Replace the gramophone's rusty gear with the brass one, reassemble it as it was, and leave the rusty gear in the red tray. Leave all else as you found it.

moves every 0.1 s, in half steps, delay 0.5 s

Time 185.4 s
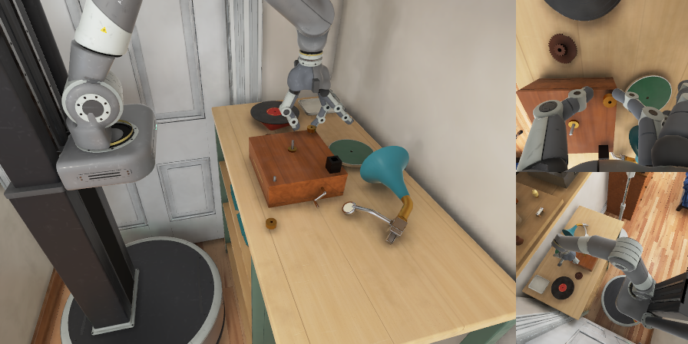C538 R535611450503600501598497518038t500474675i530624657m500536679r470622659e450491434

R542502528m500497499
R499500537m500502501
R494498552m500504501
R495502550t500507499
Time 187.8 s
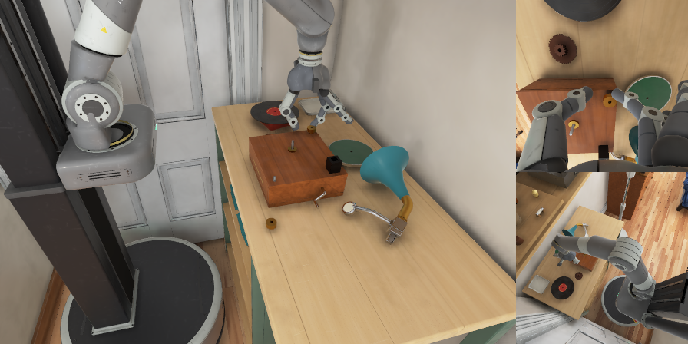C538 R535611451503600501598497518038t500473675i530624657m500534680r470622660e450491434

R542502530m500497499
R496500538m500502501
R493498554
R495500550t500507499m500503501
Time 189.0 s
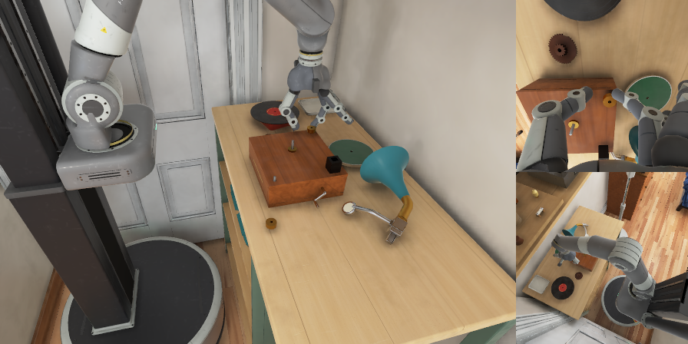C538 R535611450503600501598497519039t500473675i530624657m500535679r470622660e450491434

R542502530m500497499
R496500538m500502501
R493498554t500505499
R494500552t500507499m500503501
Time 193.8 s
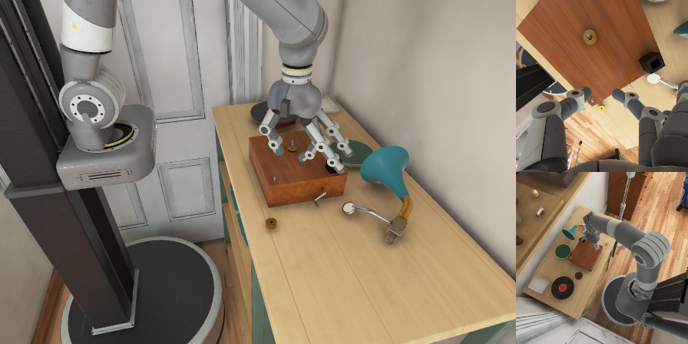C538 R519603397501600501587499451036t500469676i530624657m500528678r470622660e436485420

R490564474498510499500
R495556482498506499500
R495532491
hold
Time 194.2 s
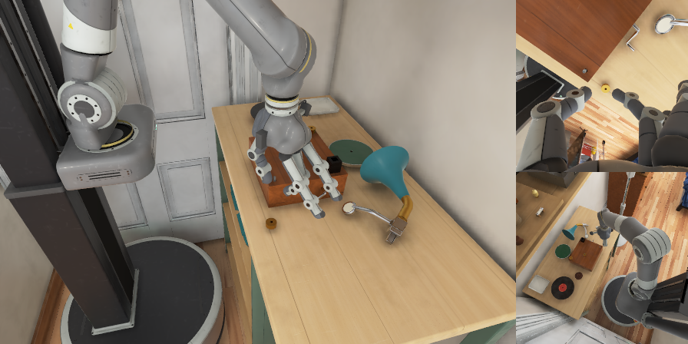C538 R511614378500600501572501430036t500469676i530624657m500529678r470622660e440486417

hold
hold
hold
hold
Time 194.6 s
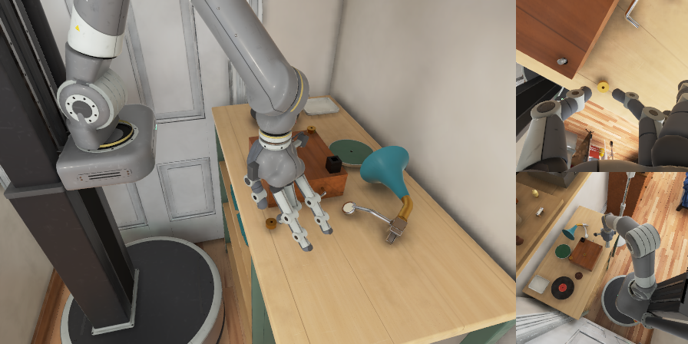C538 R510623374500600501569501428036t500469676i530624657m500529678r470622660e447489415

hold
R502518496
R505534494
R504534495
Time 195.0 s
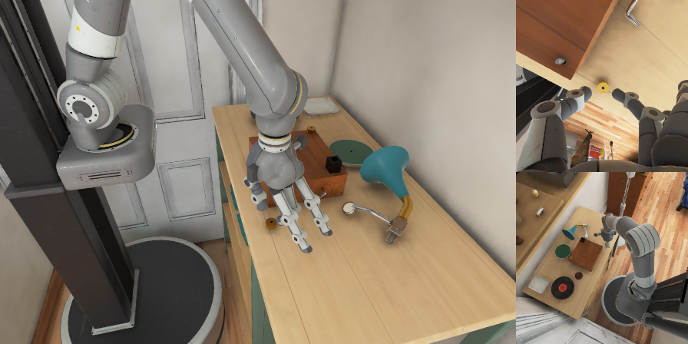C538 R509623374500600501569500428036t500469676i530624657m500529678r470622660e447489415

R501524498498500499500
hold
hold
R500500500
hold
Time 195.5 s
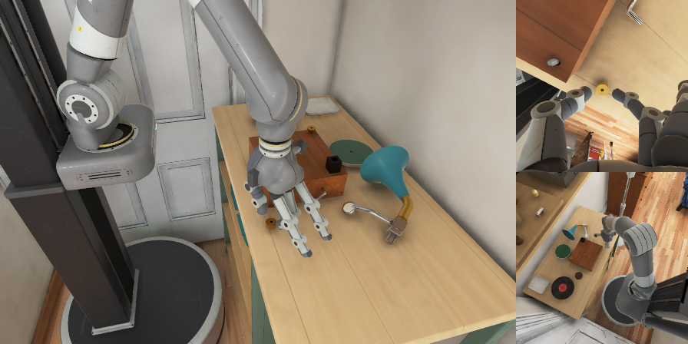C538 R510629373500600501569501428036t500469676i530624657m500529678r470622660e451491414

Rt500504500m500496500r500503497
hold
Rt500504500m500496500
Rt500504500m500496500
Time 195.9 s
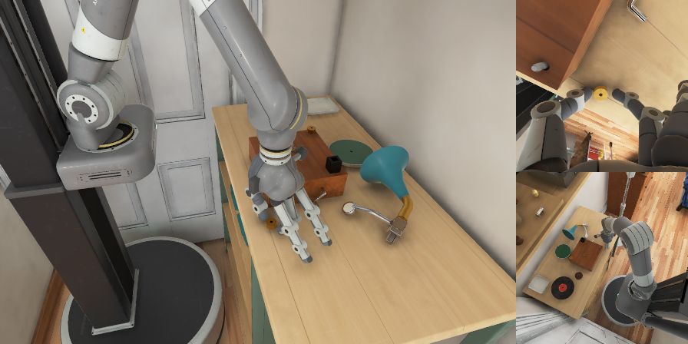C538 R510630374500600500569500428036t500469676i530624657m500528678r470622660e452492414

Rt500504500m500496500
Rt500504500m500496500
Rt500504500m500496500
Rt500501500m500499500
Rt500503499i500498502m500494498r500502498
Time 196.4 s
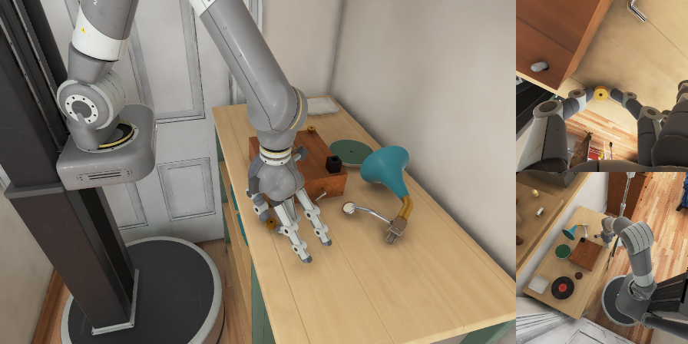C538 R510630374500600500569500428028t500473676i530624657m500524678r470621660e452492414

Rt500507498i500494505m500488496r500498501
R500498500t500509497i500493506m500485495r500494505
R500482500i500492506m500487495r500493506
R499462502500498500500t500510497i500492506m500486495r500494504
R500442509500492500500i500492506r500495503
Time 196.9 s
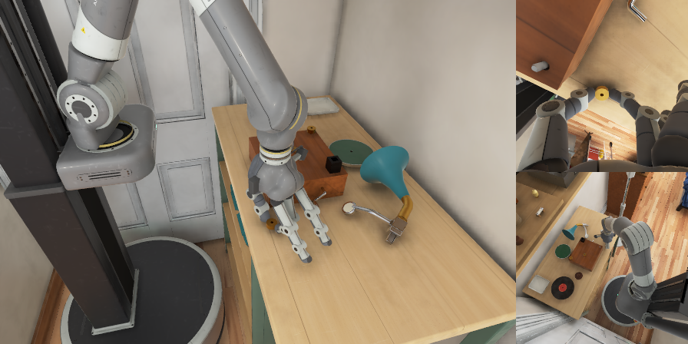C538 R510630374500600500569500428022t500476676i530624657m500521678r470620661e452492414

R502428521500482500500i500492505r500496503
R503422537500470500500i500492505r500493504
R505426548499460502500i500492505
R507440558499450502500i500492505r500497502
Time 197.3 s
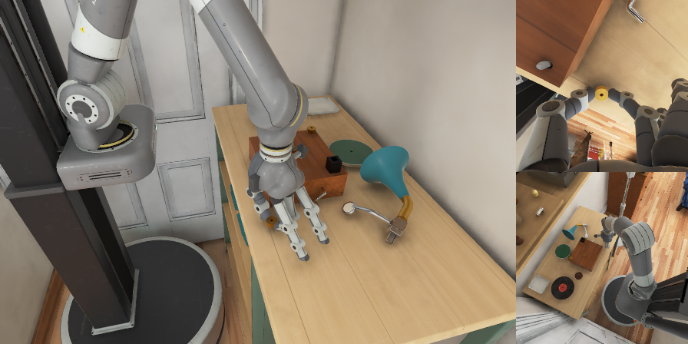C538 R510626374501600500570500428020t500476676i530616664m500520678r470612667e449490415

R507458562501446503500i500492505r500496502
R505470557501452503500i500491504r500496502
R504478545500462500500r500498501
R504488526500478500500i500495502r500498501
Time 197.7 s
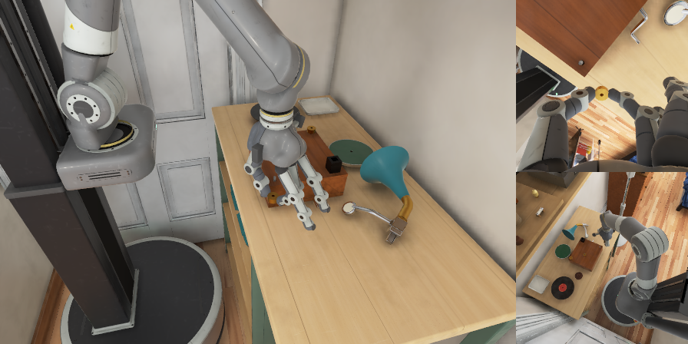C538 R511610381501600500583499445020t500477676i530606670m500520678r470604672e437485417

Rr500498501
hold
hold
hold
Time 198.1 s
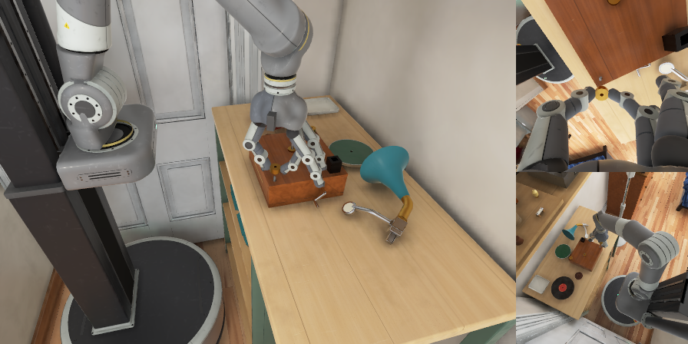C538 R512602393501600499598499478020t500477676i530596675m500520678r470601674e430483419

hold
hold
R497520501
R496540500
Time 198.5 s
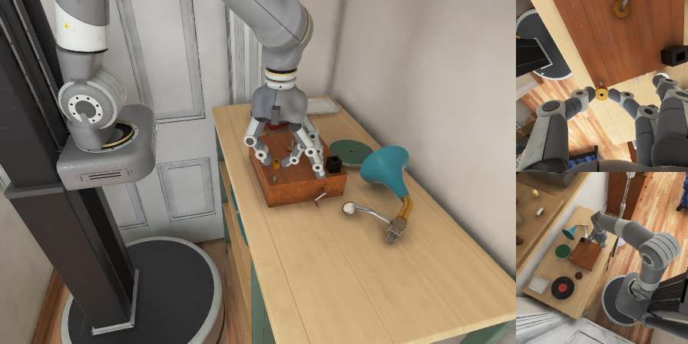C538 R512602394500600500598500481020t500477676i530594676m500520678r470599675e430483419

R497538501
R499526502
R500518500501500498500
R500514500
R498508499
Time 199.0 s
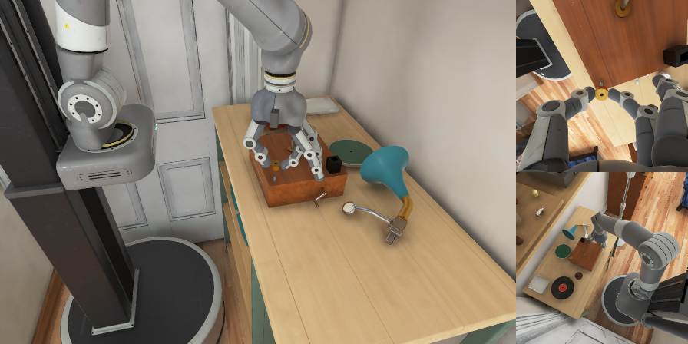C538 R512608394500600500598500481020t500477676i530594676m500520678r470599675e432484419

hold
R500500500
hold
hold
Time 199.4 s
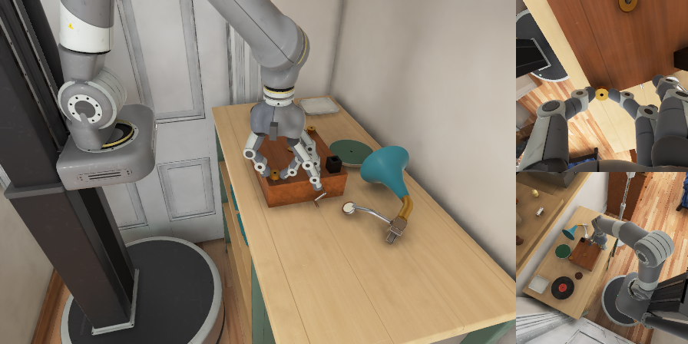C538 R512611394501600500598499481020t500477676i530594676m500520678r470599675e435485419

R500500500500522500500
R500500500500548500500
R500500500500572500500
R500500500500588500500
R500500500500598500500
R500500500502600501500
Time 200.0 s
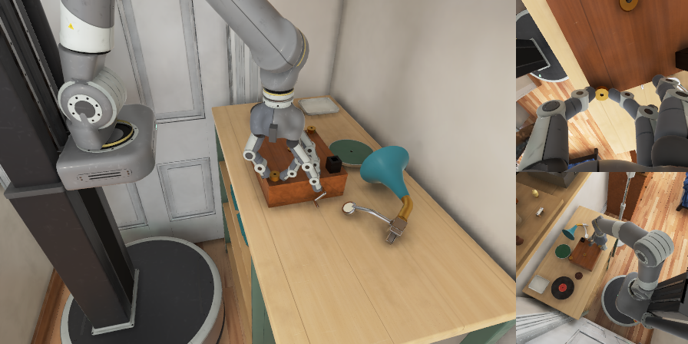C538 R512611394501600500597499474020t500477676i530594676m500520678r470599675e435485419

R500500500502600501500
R500500500499602502500
R500500500499590502500e508502517
R500500500500568500500
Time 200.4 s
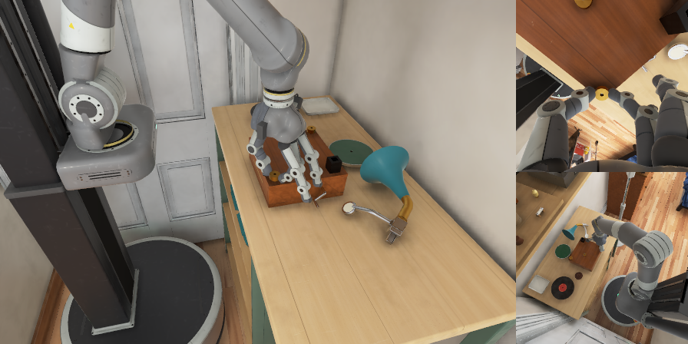C538 R512611394501600500570499428020t500477676i530594676m500520678r470599675e435485421

R500500500500542500500
hold
R500500500500502500500
hold
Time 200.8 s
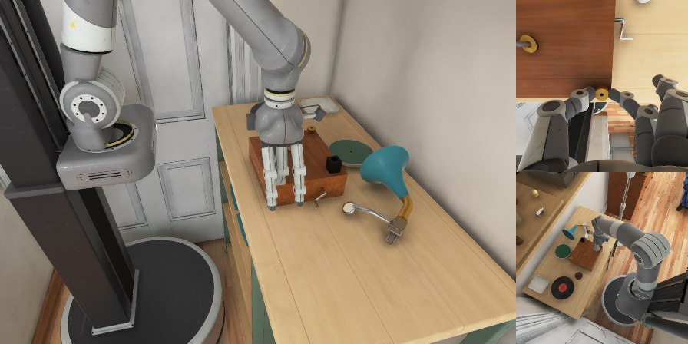C538 R512611394499600500493500400020t500477676i530594676m500520678r470599675e437485423

Rr500498500
Rt500504499m500493498r500499500
Rt500499500m500500501r500501500
Rt500498500m500502500
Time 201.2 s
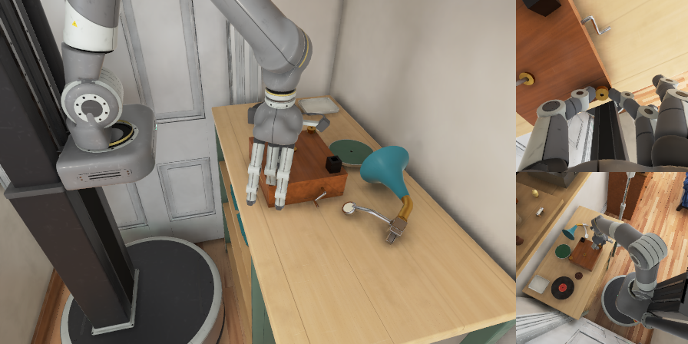C538 R512611394499600500474500403020t500477676i530594676m500521678r470599675e437485424

Rt500497500m500503500
Rt500496500m500504499
Rt500495500i500510495m500505500r500508495
Ri500519489r500513492
Ri500520489r500514491
Ri500519487r500514490
Ri500513490r500511491
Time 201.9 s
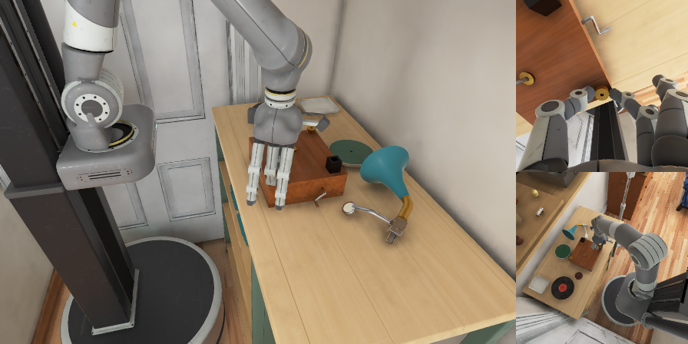C538 R512611394499600500474500403028t500473676i530594676m500524678r470600675e437485424

Ri500509493r500511491
hold
R485500489i500503498
R461500474
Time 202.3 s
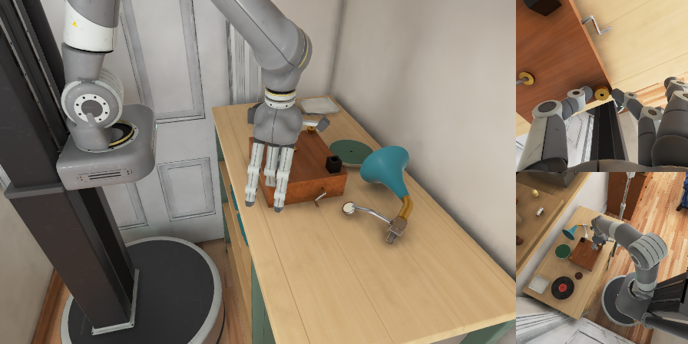C538 R512611394499600500474500403034t500470676i530617663m500527678r470615665e437485424

R471500476
R511500490t500503499
R540500489t500506499
R546500477t500507498
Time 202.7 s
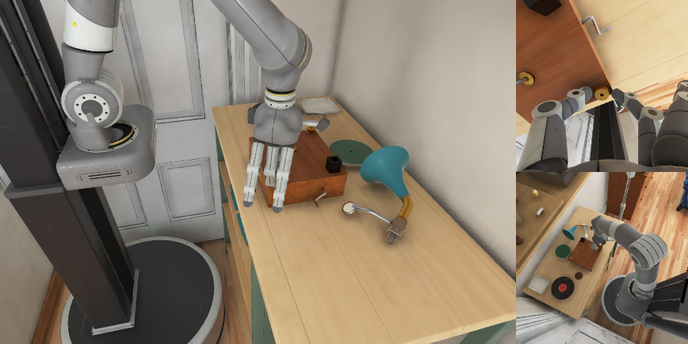C538 R510612392499600500474500403035t500469676i530624657m500527678r470624657e437485423

R537500501t500509498
R527500556t500511498
R507500569t500506499
R479500532t500501500
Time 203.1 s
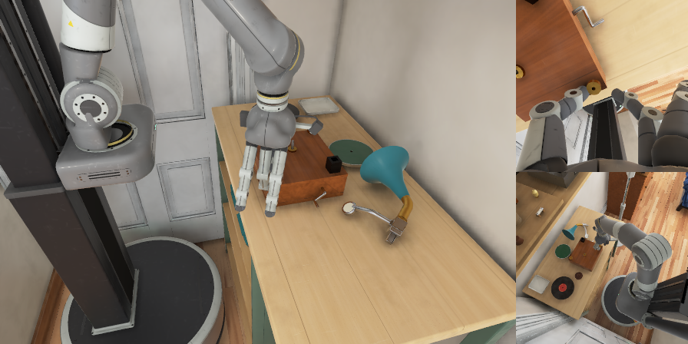C538 R512611390499600500475500403040t500464677i530624657m500527678r470624657e438485423

R460500511t500498500m500495499
R457502522m500490498
R463500499m500488497
R468500444m500485497
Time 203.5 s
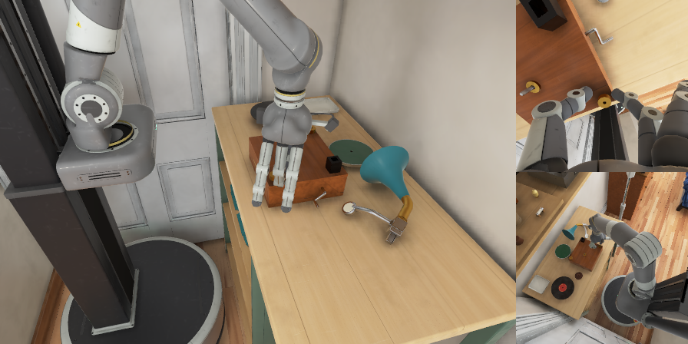C538 R516611398500600499475499403038t500473675i530624657m500535679r470624657e440486426

R490500430m500490498
R521500468m500499500
R542500490t500502500m500503501
R548502476t500505499m500504501
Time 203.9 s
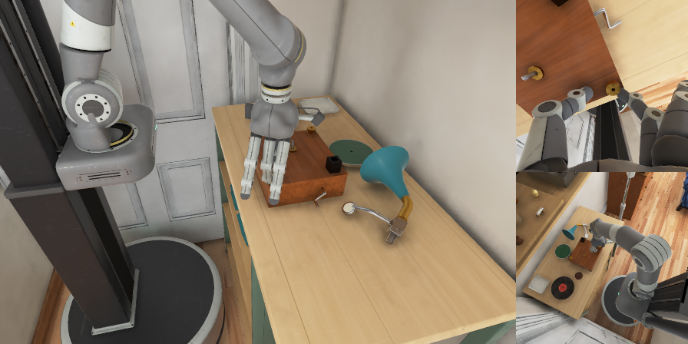C538 R508611397499600500475499403034t500471675i530624658m500528678r470624657e433484424

R539502500t500507499
R527500556t500509498
R506498570t500505499
R479500532t500501500
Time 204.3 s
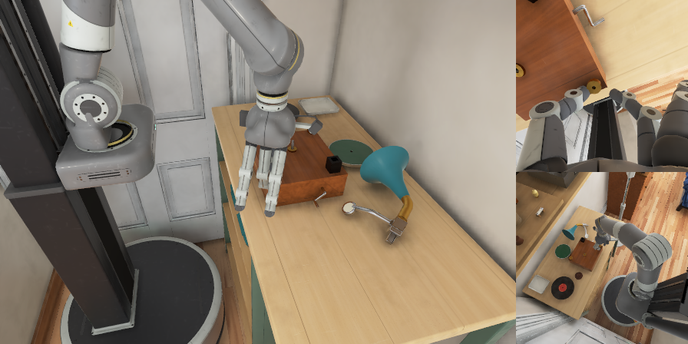C538 R512611391499600500475500403038t500464677i530624658m500525678r470624657e437485423

R460502511
R455500522t500499500m500491498
R461500498t500499500m500488497
R468500444m500485497
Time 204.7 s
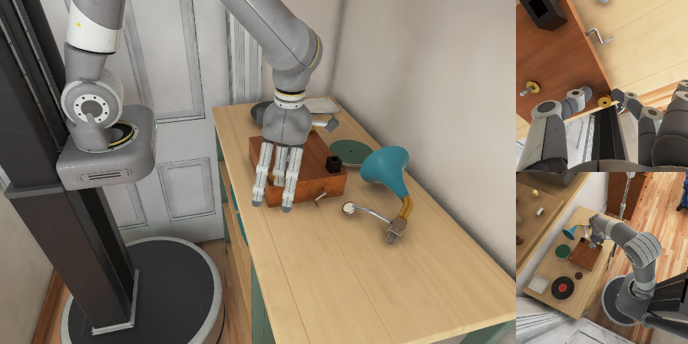C538 R517611398499600499475499403038t500471675i530624658m500532679r470624657e440486426

R491500432
R522500470m500500501
R542500488m500503501
R546502475t500505499
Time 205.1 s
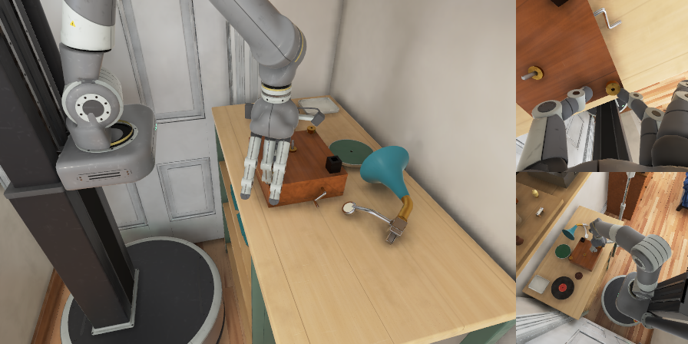C538 R509611399499600499474499403038t500471676i530624658m500532679r470624657e433484424

R538502499t500507499
R527500556t500510498
R507500573t500506499m500501500
R478500534t500501500
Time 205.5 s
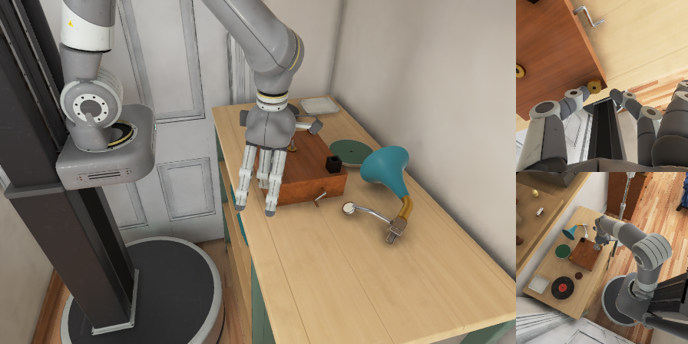C538 R512611390499600500475500403038t500464677i530624658m500526678r470624657e438485423

R460500511
R455500522m500490498
R461502498t500499500m500487498
R468502444t500499500m500485497
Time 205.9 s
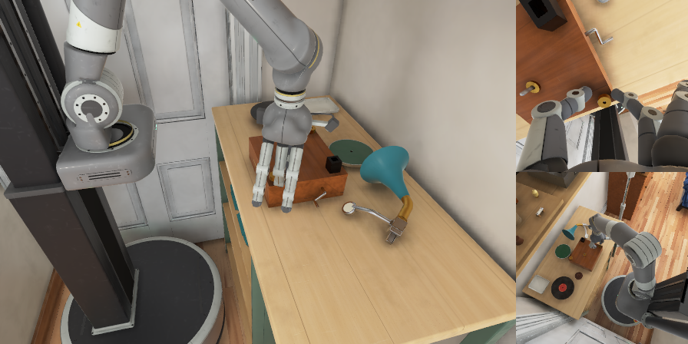C538 R517611398500600499475499403039t500472675i530624658m500535679r470624657e440487426

R489500432
R521500468m500499500
R542500488m500503501
R548502476t500505499
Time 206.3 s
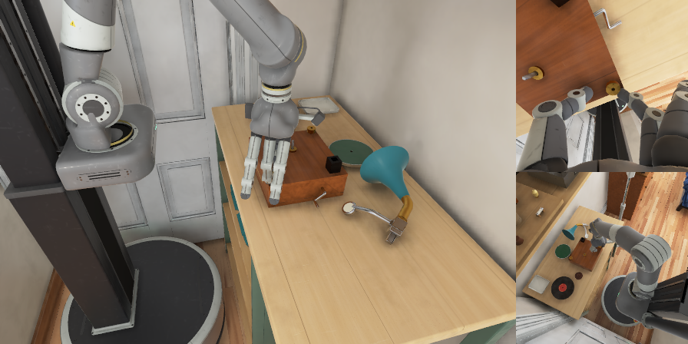C538 R509611399499600499474499403037t500471676i530624658m500532679r470624657e433484424

R538500499t500507499
R526500555t500509498
R505500572t500506499m500501500
R478500534t500501500
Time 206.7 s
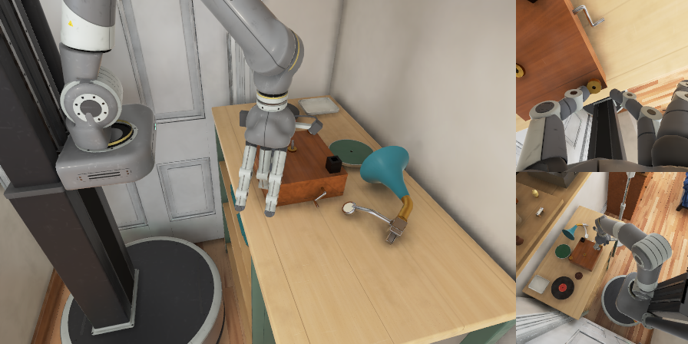C538 R512611390499600500475500403038t500464677i530624658m500525678r470624657e438485423

R460500511m500495499
R456500520t500498500m500490498
R463500499m500488498
R470502445t500499500m500485497
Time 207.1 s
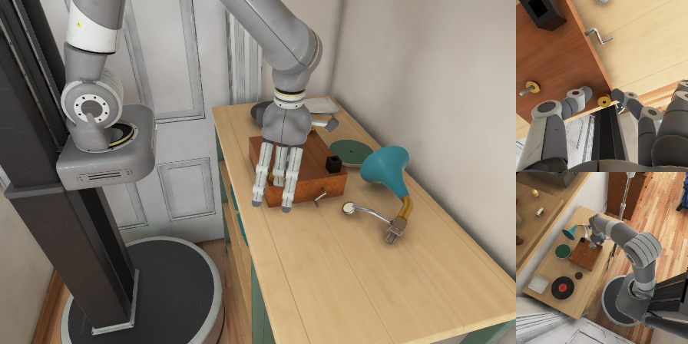C538 R517611398500600499475499403040t500472675i530624658m500535679r470624657e440486426

R489500432m500491498
R521500468m500499500
R542500488m500503501
R546502477t500505499m500504501
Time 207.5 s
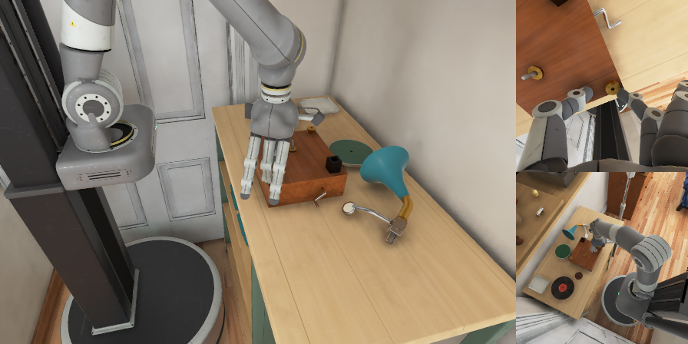C538 R509611399499600499474499403038t500471676i530624658m500532679r470624657e433484424

R538500499t500507499
R528500554t500509498
R508500571t500506499
R478500534t500501500
